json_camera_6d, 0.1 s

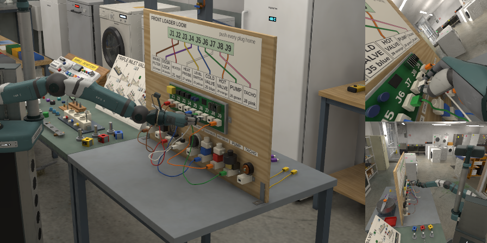R 63 -15 2271, 85 -5 52, 51 33 -79, 3, tips 13 34 124, 16 60 125, 7 45 63. Base. Camera 995, -1 -94 -33
{"arm": {"position": [0.063, -0.015, 2.271], "rotation": [0.134, -0.941, -0.311, 0.509, 0.335, -0.793], "gripper": 0.003, "thumb": [0.013, 0.034, 0.124], "index": [0.016, 0.060, 0.125], "middle": [0.007, 0.045, 0.063]}, "base": [0.000, 0.000, 0.000]}

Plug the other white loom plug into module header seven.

{"arm": {"position": [0.066, -0.015, 2.274], "rotation": [0.125, -0.946, -0.300, 0.509, 0.320, -0.799], "gripper": 0.000, "thumb": [0.020, 0.072, 0.104], "index": [0.024, 0.023, 0.104], "middle": [0.007, 0.045, 0.063]}, "base": [0.000, 0.000, 0.000]}
